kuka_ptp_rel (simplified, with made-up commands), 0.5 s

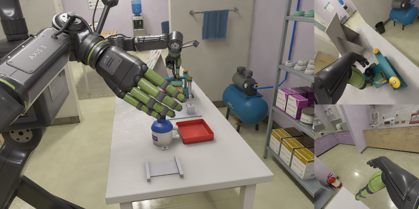R joints 93 80 -61 142 55 -106 141, 418 -344 328, 73 18 -66, 24 -97 0, 96, tips 15 -12 123, 21 106 124, 4 106 125, -13 107 122, -28 104 102. L joints 81 41 -76 63 45 -105 103, 591 428 121, 0 -1 -100, -3 -100 1, 48, tips 15 -16 124, 23 -79 126, 6 -79 125, -10 -40 66, -21 -40 59. Torso joints 434. Base. Camera 355 -784 497, 9 91 -41, 99 -13 -6

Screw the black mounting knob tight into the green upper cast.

L: PTP_REL {A1 -0.50, A2 2.18, A3 0.02, A4 3.83, A5 -0.35, A6 2.32, A7 -2.94}
L: GRIP(43.4)
L: SET_thumb({thumb_x 0.0, thumb_y 1.6, thumb_z 0.0})
L: SET_index({index_x 0.2, index_y 1.5, index_z -0.5})
L: SET_middle({middle_x 0.0, middle_y 1.0, middle_z -0.4})
L: SET_ring({ring_x 0.2, ring_y 0.0, ring_z 1.0})
L: SET_little({little_x -0.3, little_y 1.0, little_z 0.9})
